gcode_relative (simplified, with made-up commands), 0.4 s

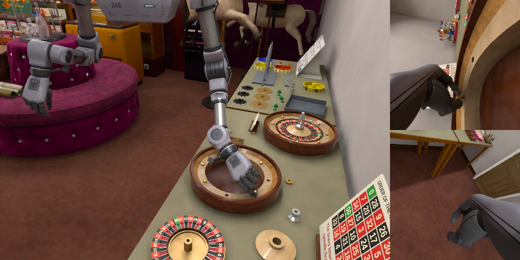R 242 -332 230, -32 -20 -93, 94 4 -33, 10, tips 15 29 124, 22 64 126, 5 44 74, -11 40 66, -27 38 59. L 401 465 66, 14 73 -67, -97 -2 -23, 2, tips 15 -34 124, 21 -57 126, 5 -44 65, -12 -42 58, -28 -40 53. Base. Camera 1063 326 686, -85 -9 -51, -11 99 2

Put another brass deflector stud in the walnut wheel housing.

T2 G91 G1 X0.0 Y-1.7 Z-2.8 A0.0 B0.0 C0.0 S0.4
